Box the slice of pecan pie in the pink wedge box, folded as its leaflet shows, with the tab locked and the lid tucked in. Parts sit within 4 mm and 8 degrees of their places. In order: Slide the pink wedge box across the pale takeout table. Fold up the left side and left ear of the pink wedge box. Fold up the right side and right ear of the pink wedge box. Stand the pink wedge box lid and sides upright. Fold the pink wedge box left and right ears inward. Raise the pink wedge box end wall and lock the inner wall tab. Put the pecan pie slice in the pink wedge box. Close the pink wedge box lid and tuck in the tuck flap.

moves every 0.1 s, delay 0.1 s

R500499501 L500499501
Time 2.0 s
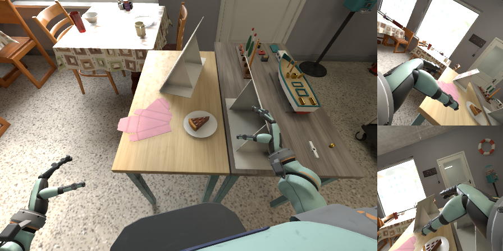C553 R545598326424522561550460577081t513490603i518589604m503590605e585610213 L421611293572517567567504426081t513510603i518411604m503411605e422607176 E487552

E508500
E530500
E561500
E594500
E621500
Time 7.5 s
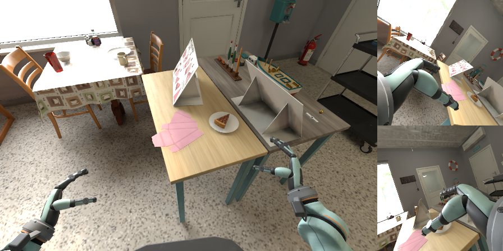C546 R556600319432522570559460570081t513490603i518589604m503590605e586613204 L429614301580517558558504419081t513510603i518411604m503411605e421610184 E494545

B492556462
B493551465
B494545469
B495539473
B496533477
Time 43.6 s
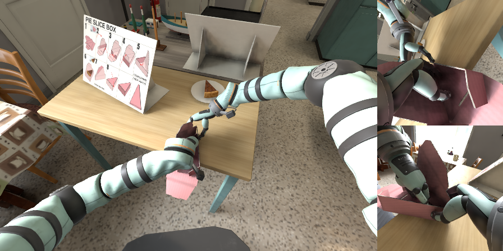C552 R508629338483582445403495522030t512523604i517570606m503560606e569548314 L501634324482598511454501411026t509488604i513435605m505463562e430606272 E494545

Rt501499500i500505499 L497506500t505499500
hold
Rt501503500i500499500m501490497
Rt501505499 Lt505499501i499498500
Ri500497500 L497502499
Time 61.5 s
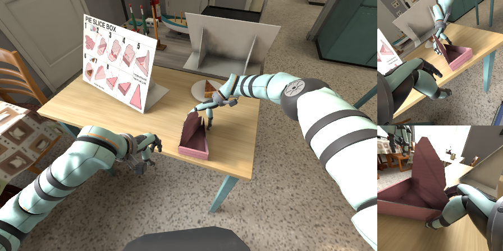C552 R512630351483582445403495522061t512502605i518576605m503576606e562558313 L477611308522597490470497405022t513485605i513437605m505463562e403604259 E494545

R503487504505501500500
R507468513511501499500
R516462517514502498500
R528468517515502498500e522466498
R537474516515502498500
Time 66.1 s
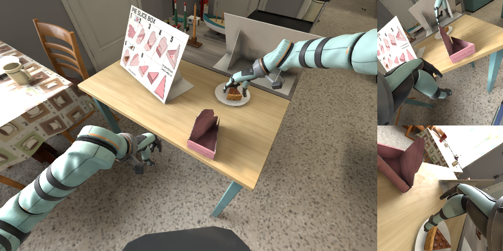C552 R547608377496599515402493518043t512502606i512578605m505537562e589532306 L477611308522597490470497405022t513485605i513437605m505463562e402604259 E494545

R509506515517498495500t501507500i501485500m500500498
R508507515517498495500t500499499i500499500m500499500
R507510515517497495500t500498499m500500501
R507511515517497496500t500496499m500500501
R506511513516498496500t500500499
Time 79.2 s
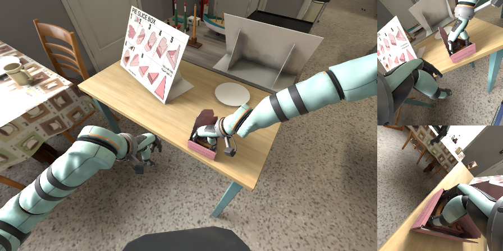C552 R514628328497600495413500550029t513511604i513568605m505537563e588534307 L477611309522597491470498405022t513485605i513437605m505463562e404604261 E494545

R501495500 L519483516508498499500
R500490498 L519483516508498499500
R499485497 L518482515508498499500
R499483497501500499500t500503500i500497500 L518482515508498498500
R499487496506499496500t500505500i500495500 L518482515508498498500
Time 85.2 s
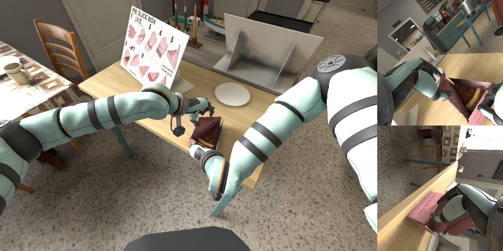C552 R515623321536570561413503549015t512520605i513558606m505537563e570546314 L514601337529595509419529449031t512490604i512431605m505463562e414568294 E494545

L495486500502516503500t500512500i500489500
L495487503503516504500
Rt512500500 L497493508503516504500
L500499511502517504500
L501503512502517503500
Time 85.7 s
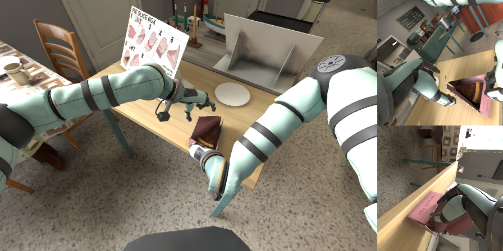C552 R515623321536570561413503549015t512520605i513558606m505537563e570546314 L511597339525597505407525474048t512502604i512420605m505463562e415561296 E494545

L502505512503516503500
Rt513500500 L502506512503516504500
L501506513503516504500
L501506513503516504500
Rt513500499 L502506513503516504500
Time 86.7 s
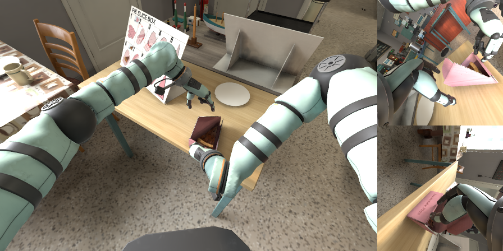C552 R515623321536570561413503549015t513520604i513558606m505537563e569546314 L512604352516599502405514529048t512502604i512420605m505463562e443562300 E494545

hold
Rt512499501
hold
hold
hold
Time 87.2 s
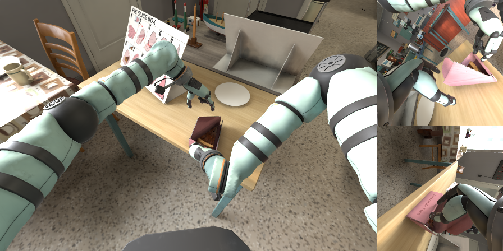C552 R515623321536570561413503549015t513520605i513558606m505537563e570546314 L512604352515599502406514530048t512502604i512420605m505463562e444562300 E494545

R501498499 L501499500500501500500
R501494499500501501500e500495500 L502499500500503500500
R500495501500505501500e497497501 L503498500501504500500
R499498502500508501500t499500500 L503498500501503500500
R499503500t491501500 L502498500500503500500
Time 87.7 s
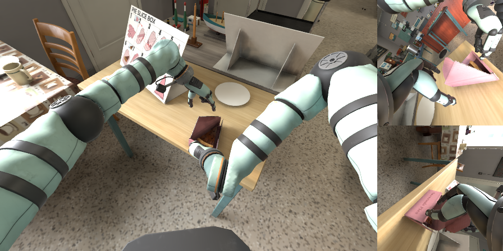C552 R515622321539571559415502553016t524519605i513558606m505537563e569544313 L513604352515599502407514534048t512502604i512420605m505463562e447561300 E494545

R499507499500502500500t490501500 L502498499500503500500
R500505499
Rt496500500i501501500
hold
hold
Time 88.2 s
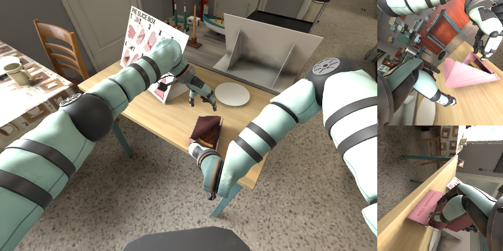C552 R514623322540571558417501556015t514520605i512558605m505537563e568547314 L514604353515599501408514537048t512502604i512420605m505463562e453559300 E494545

hold
Rt498500499
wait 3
Ri502502500 L501505490
Rt501500501 L505511482500500499500
R500503499i502502501 L508512480499500497500
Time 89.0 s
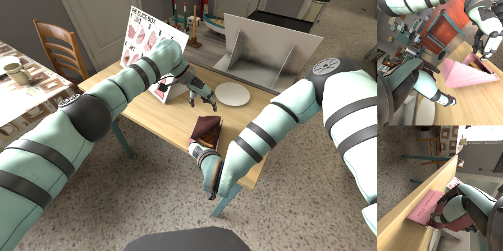C552 R514623322540571558417501556015t512520604i512558605m505537563e568547314 L514605351515599502408513537048t512502604i512420605m505463562e450561300 E494545

Rt501502500i501498500m500500499 L510512481498500496500
Rt501507499i500492499m500500498 L510512484
Rt502500500i499499500m500500499 L508513486499501497500i501499500
Rm500500501 L506514488498501496500e499512496
Rm500500501 L503515491497500494500e500512496
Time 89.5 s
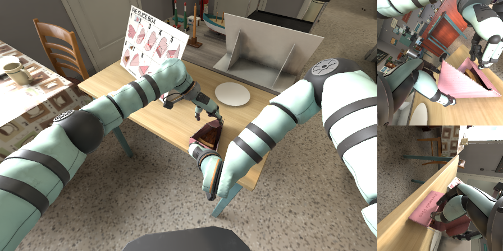C552 R514624321541571558417502556011t512522604i513555605m505537561e568548314 L520613342520598500409519537048t512502604i512420605m505463562e444570298 E494545

Rt502497500i500502500 L500515494497500494500
L499514495498500494500t501496500i501501500
Rt501497500i500502500 L499511495498500494500t501491501i501509501
Rt501497501 L499508496498500494500m500500498
L499507498498500495500t500492501i500510501
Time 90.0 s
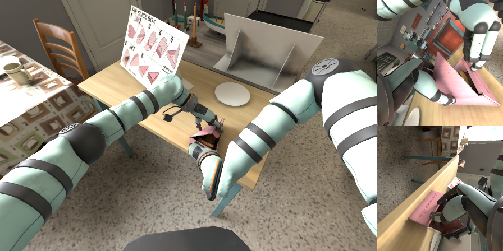C552 R514624321541571558417502556014t513521604i513558605m505537562e568548314 L521620339531595495412531536046t512499604i513419605m505463562e444576295 E494545

Rt500497501 L499507498499500498500t502492501m500500497
L501506498502500504500t504491501i500508501
L502506498504500510500t505489501i500509501m500500498
L502506498504500511500i500510501m500500498
Rt500497501 L502505498503500510500t506487501i499511501m500500498
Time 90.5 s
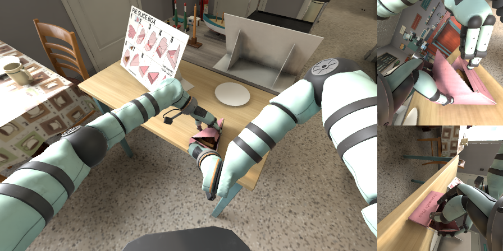C552 R514624322541571558417502556015t513520604i513559605m505537562e568548314 L521623339528596497411528537043t509498604i513422605m505463559e445577296 E494545

L501504498502499507500t506486500i499512500m500500498
L500503499501499503500t507485500i499513500m500500498
L500503500t508484500m500500498
Lt508486501i499509501m500500498
Lt508490501i499505501m500500498
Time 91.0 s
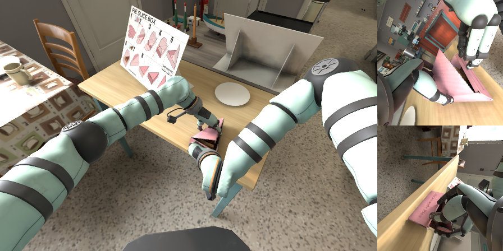C552 R514624322541571558417502556016t513520605i513559605m505537562e568548314 L521624339518598501409517538041t509498604i513426605m505463556e445575297 E494545

Rt500498500 Lt508493501i499502501
Lt507494500i499503500
Lt508490500i499507500
Rt500499500 Lt508484500i500514500
R499495500t500506500i500495500 Lt508483500i500515500
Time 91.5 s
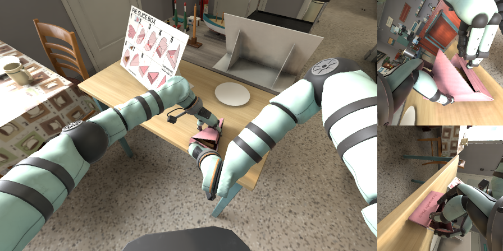C552 R514624322541571558417502556016t513520605i513559605m505537562e568548314 L521624339518598501409517538042t511498604i512424605m505463554e446575296 E494545

R498489499t500511500i501489500 Lt507488501i499508501m500499499
R497480500t500507498i500493499 Lt507491501i499503501
R496471502t502520493i503482493m500500498e500476499 L499502498t506494501i499501501
R498473507t500503500i500498500m499500500e504475498 Lt505495501i500501500m500500501
R504482513t500504499i500496499m500500499e512479497 Lt506491501i500506501m500501502
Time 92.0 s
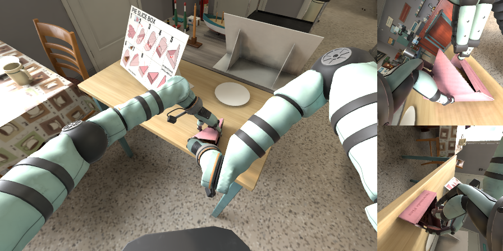C552 R513615323540571558417502556000t514535602i515544602m505537561e569539313 L521624339518598501409517538044t511498604i512423605m505462553e445575296 E494545

R508493514t501512494i502487494m500500498 Lt506485500i500513500
R509504510t499497502i499502502m500500501 Lt506481500i500518500m500500501
R507510505t499497502i499504502m501500500 Lt507480499i501518500m500499499
R503511501t500496502i499505502m500500502 Lt506485500i500511500
R501511499t501497501i500502501 L500500499500501501500t503493501i500504501
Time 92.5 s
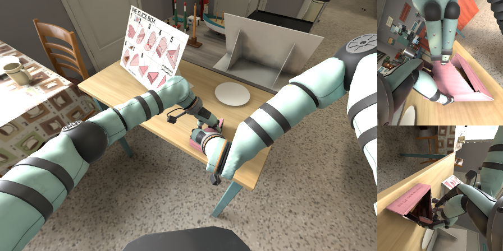C552 R517615328541571558417502556000t511534603i514547605m506537561e573538312 L521624339518598501409516538041t510498604i512427605m505463554e445575296 E494545

R500512498t503495502 L501498499502502501500t500499500i500499500m500501501
R501513498t506494502 L501497500503503501500t500501500i500498500
R501512499t507494503 L501495501504504501500i500499500
R500508499t506495502 L502494501504504501500t500501500i500499500
R499505498e496503501 L502493500504504501500t500503500i500498500
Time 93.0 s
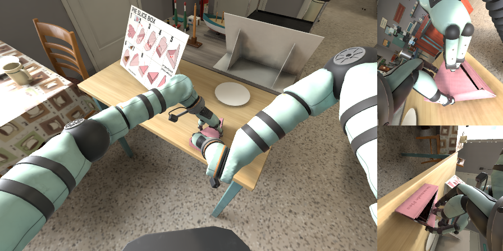C552 R517621328541571558417502556000t513530605i514548606m505537562e573543313 L522623339515599506411511544045t510500604i512422605m505463554e447573296 E494545

R499503498 L501495499503503501500t501506500i500493500m500500503
L500497498m500500505
Rt501500500 Lt502503500m500500505
Rt500501499 Li501500500m500500505
hold
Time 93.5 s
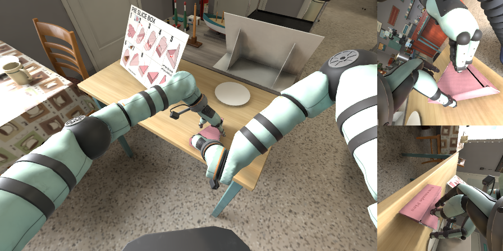C552 R517622328541571558417502556002t515528606i514548606m505537562e572543313 L523622339514599508412509547054t512506604i512415605m505464559e448572297 E494545

Rt500502499
Rt499502500
R499499500t498501500
hold
hold
R499498499i499500500 L499497499t500499500
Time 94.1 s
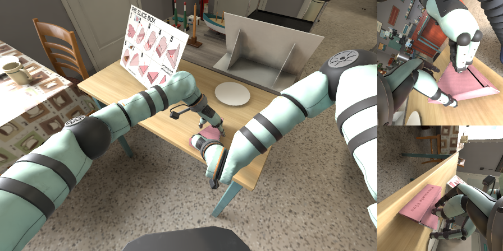C552 R517622328541571558417502556000t513530605i514548606m505536562e572543313 L523622339514599508412509547054t513506604i513416605m505464562e448572297 E494545

R499492499 L499488499t500504499i500495499
R501484498t500498500i499502500 L498477499501499499500t500505499
R511476494496497502500t500492500i499508500 L493468498502494497500
R522470491492493505500t500487500i500513500e541461483 L485464497504488494500e458490503
R530473492490492506500t500484500i500517500 L475469495505486492500
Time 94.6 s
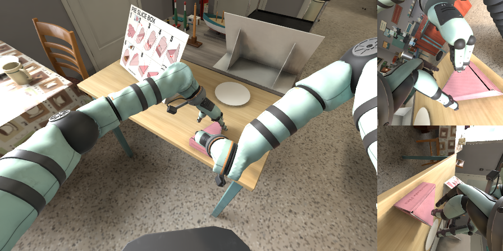C552 R522613326535576555414502551009t513524605i513555606m505537563e582533309 L520609339517597514408511539061t513511603i513411604m505464562e436567298 E494545

R535480495490492505500t500482500i500518500 L466477493504486492500
R539486498490492505500t500482500i500518500 L460483492504486492500
R541489500490492505500t500481500i500517500 L458486491504485492500
R539491501490492505500t500482498i500516498 L460488491504486493500
R535492500491493505500i500511498e535494456 L465489492503488494500
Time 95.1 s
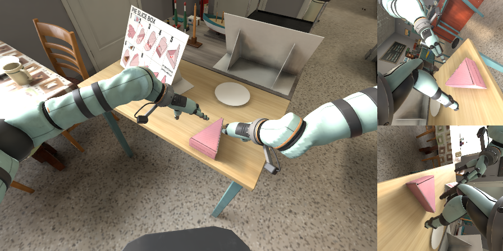C552 R540607325521587545408502538048t513498605i513582606m505537563e607522291 L501600337525593527404521516061t513511603i513411604m505464562e410568292 E494545

R523494500494496504500e522499471 L477492495502493496500
R512497500497498502500e507500488 L488496498501497498500
R505499501
R500499501500500500500
R499498499
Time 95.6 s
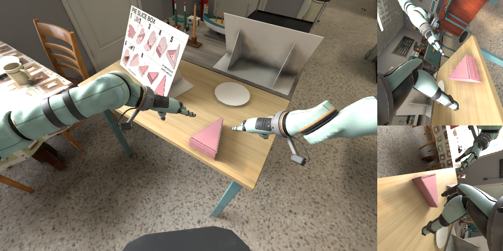C552 R549605326513591540405500532060t513490603i513589604m505537563e618520277 L493598336527591533404526507061t513511603i513411604m505464562e398568285 E494545

hold
R500498498
hold
R500499499
R501499499
hold
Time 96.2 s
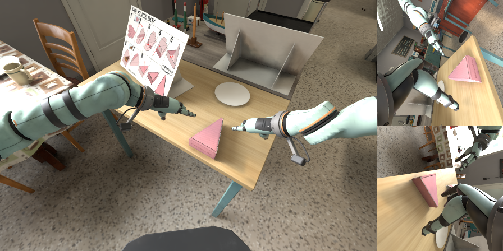C552 R549605326514591540405500533061t513490603i513589604m505537563e618520277 L493598336527591532404526507061t513511603i513411604m505464562e398568285 E494545

hold
hold
hold
R499499499
hold
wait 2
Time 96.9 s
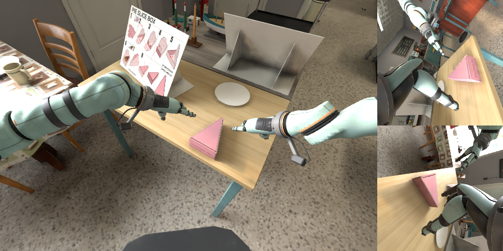C552 R549605326514591540405500533061t513490603i513589604m505537563e618520277 L493598336527591532404526507061t513511603i513411604m505464562e398568285 E494545

hold
hold
hold
hold
hold
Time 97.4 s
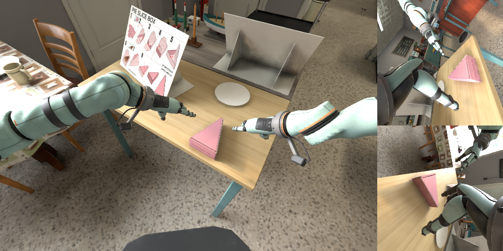C552 R549605326514591540405500533061t513490603i513589604m505537563e618520277 L493598336527591532404526507061t513511603i513411604m505464562e398568285 E494545

hold
hold
hold
hold
hold
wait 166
done
